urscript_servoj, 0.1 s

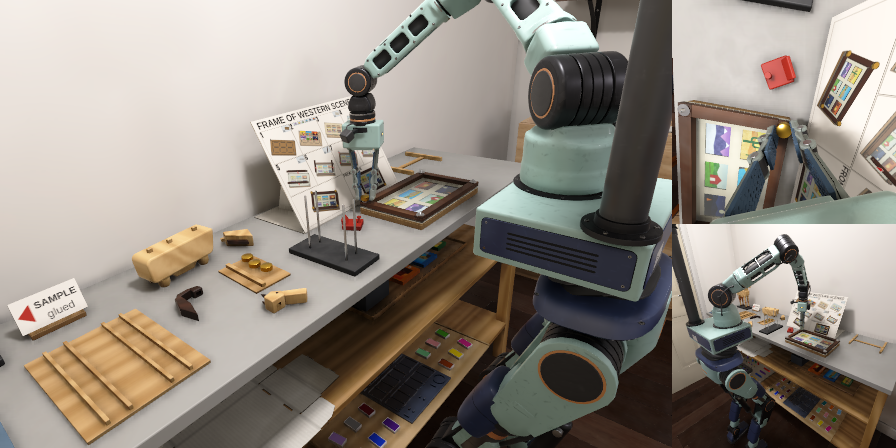R joints 46 55 47 98 -50 51 -93, 535 -115 62, 0 0 -100, 90 44 0, 23. Torso joints 383. Base. Camera -167 747 477, 63 -66 -41, -74 -66 -6
servoj([0.7965, 0.9567, 0.8149, 1.7039, -0.8715, 0.8879, -1.6274])
rq_move(212)
set_torso([0.383])
set_base([0.000, 0.000, 0.0000])

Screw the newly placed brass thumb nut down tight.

servoj([0.7252, 0.9032, 0.7039, 1.7047, -0.7570, 0.8284, -1.1737])
rq_move(255)
set_base([0.000, 0.000, 0.0002])
